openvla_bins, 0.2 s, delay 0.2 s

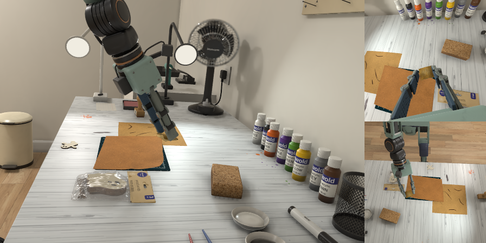R -42 15 780, 37 79 50, 53 27 -81, 42. Camera 322, 10 -96 -26

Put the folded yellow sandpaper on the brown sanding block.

161 140 110 128 141 129 76
